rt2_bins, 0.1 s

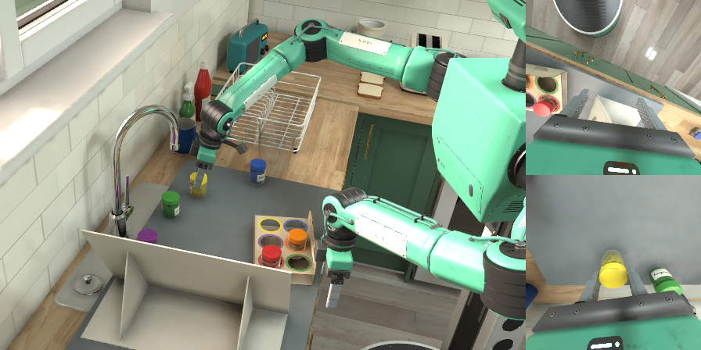R 717 -348 82, 21 -4 -98, 21 98 1, 47. L 507 199 164, 1 0 -100, 20 98 0, 90. Base. Camera 935 1098 1071, -23 -81 -55, -97 21 9

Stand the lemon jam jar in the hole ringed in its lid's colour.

0 128 128 128 128 128 128 172 128 128 128 128 128 128 46 128 128 128
